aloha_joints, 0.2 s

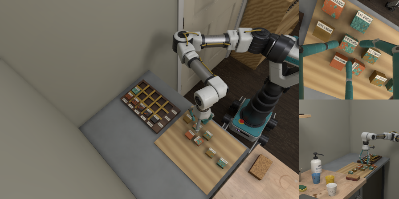R joints 102 57 -87 121 97 -96 -15, 527 -240 72, 0 0 -100, 19 98 0, 52, tips 0 -33 199, 28 16 199, -28 16 199. Torso joints 289. Base. Camera 965 -90 1145, -33 -37 -87, -61 79 -11
[1.777, 1.001, -1.517, 2.106, 1.698, -1.674, -0.269, 0.30, 0.000, -0.033, 0.199, 0.028, 0.016, 0.199, -0.028, 0.016, 0.199, 0.289, 0.000, 0.000, 0.000]

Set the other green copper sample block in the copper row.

[1.749, 1.007, -1.530, 2.112, 1.667, -1.650, -0.271, 0.32, 0.000, -0.035, 0.199, 0.030, 0.017, 0.199, -0.030, 0.017, 0.199, 0.288, 0.000, 0.000, 0.000]
